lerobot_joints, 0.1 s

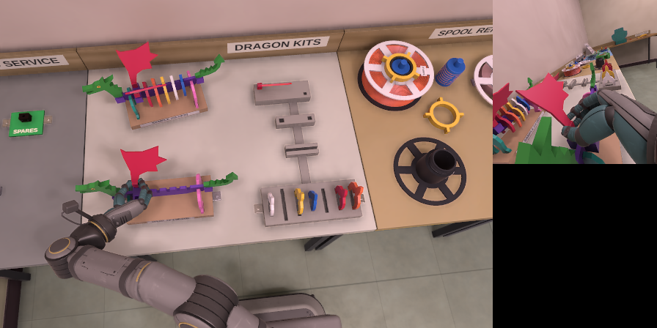R joints -46 61 25 56 96 -99 14, 507 344 127, 88 -4 -47, -5 -100 -2, 10, tips 14 28 104, 19 51 105, 3 50 105. Torso joints 503. Base. Camera 213 139 981, 35 -6 -93, -11 -99 3
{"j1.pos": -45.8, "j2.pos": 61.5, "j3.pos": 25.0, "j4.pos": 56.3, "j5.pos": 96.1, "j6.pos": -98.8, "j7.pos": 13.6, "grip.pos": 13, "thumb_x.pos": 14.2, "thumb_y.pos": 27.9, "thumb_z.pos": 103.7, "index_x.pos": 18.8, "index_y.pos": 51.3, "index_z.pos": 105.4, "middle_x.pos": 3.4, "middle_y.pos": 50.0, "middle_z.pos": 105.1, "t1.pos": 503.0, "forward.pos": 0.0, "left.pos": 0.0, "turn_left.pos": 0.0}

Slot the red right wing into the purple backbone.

{"j1.pos": -46.0, "j2.pos": 62.8, "j3.pos": 24.8, "j4.pos": 55.9, "j5.pos": 95.9, "j6.pos": -98.6, "j7.pos": 13.9, "grip.pos": 0, "thumb_x.pos": 13.7, "thumb_y.pos": 41.3, "thumb_z.pos": 99.5, "index_x.pos": 18.0, "index_y.pos": 43.3, "index_z.pos": 102.8, "middle_x.pos": 3.5, "middle_y.pos": 45.2, "middle_z.pos": 103.1, "t1.pos": 502.8, "forward.pos": -0.1, "left.pos": 0.1, "turn_left.pos": 0.0}
